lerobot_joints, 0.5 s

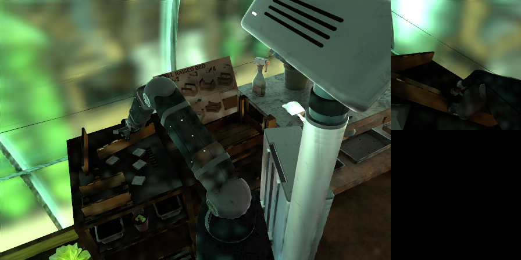R joints 55 50 87 -5 19, 487 -565 76, 28 -6 -96, 34 -93 15, 7, tips 13 34 124, 25 53 125, 6 59 124. Torso joints 679. Base. Camera 96 480 908, 5 -79 -62, -100 1 -10
{"j1.pos": 54.9, "j2.pos": 50.4, "j3.pos": 86.9, "j4.pos": -5.0, "j5.pos": 18.5, "grip.pos": 8, "thumb_x.pos": 13.3, "thumb_y.pos": 33.5, "thumb_z.pos": 123.6, "index_x.pos": 24.6, "index_y.pos": 52.9, "index_z.pos": 125.5, "middle_x.pos": 5.8, "middle_y.pos": 58.7, "middle_z.pos": 123.5, "t1.pos": 678.6, "forward.pos": 0.0, "left.pos": 0.0, "turn_left.pos": 0.0}

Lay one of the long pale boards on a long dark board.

{"j1.pos": 52.6, "j2.pos": 36.8, "j3.pos": 91.2, "j4.pos": 6.3, "j5.pos": 19.4, "grip.pos": 0, "thumb_x.pos": 18.1, "thumb_y.pos": 48.0, "thumb_z.pos": 118.6, "index_x.pos": 21.3, "index_y.pos": 41.9, "index_z.pos": 121.5, "middle_x.pos": 5.5, "middle_y.pos": 54.8, "middle_z.pos": 122.1, "t1.pos": 678.7, "forward.pos": 0.0, "left.pos": 0.0, "turn_left.pos": 0.0}
